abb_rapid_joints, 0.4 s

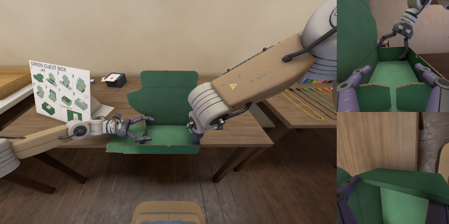R joints 122 -2 -125 113 -61 -9 27, 424 -117 53, 46 -9 -89, -88 9 -46, 108, tips 0 -75 141, 0 50 147. L joints 60 44 -82 82 -13 51 142, 422 85 81, -1 -100 -4, -100 1 0, 90, tips 0 53 146, 0 -53 146. Torso joints 392. Base. Head 0 44. Camera 108 2 485, 72 0 -69, 0 -100 0
T_ROB_R: MoveAbsJ [122.3,-2.5,-124.6,112.9,-61.4,-9.2,27.3], vmax, fine, tool0;
T_ROB_R: g_MoveTo 107.8;
T_ROB_R: Set_thumb [0.0,-74.5,140.8];
T_ROB_R: Set_index [0.0,49.9,147.4];
T_ROB_L: MoveAbsJ [59.8,43.6,-82.5,81.7,-12.6,50.8,141.9], vmax, fine, tool0;
T_ROB_L: g_MoveTo 89.8;
T_ROB_L: Set_thumb [0.0,53.4,146.0];
T_ROB_L: Set_index [0.0,-53.0,146.3];
Set_torso [392.1];
Set_base [0.0,0.0,0.0];
Set_head [0.1,44.0];

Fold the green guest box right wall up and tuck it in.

T_ROB_R: MoveAbsJ [120.5,-1.2,-125.5,109.1,-59.3,-4.4,20.2], vmax, fine, tool0;
T_ROB_R: g_MoveTo 93.6;
T_ROB_R: Set_thumb [0.0,-50.5,146.9];
T_ROB_R: Set_index [0.0,46.9,147.4];
T_ROB_L: MoveAbsJ [59.6,44.5,-81.0,82.7,-12.9,51.3,142.5], vmax, fine, tool0;
T_ROB_L: g_MoveTo 94.8;
T_ROB_L: Set_thumb [0.0,57.3,145.3];
T_ROB_L: Set_index [0.0,-54.0,147.2];
Set_torso [390.8];
